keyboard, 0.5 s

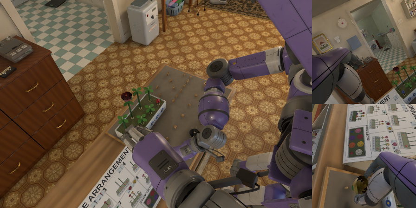R 39 834 360, -17 93 34, -90 0 -44, 25, tips 15 18 125, 15 74 126, 7 44 73, -10 40 64. L -35 407 191, -23 88 42, 60 47 -65, 96, tips 15 12 123, 21 -106 124, 4 -106 125, -13 -107 122. Base. Camera 909, -5 78 62, 100 7 0

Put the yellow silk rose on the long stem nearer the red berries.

R> a41 r74 w66 e2 x4 index 0 -1 -1
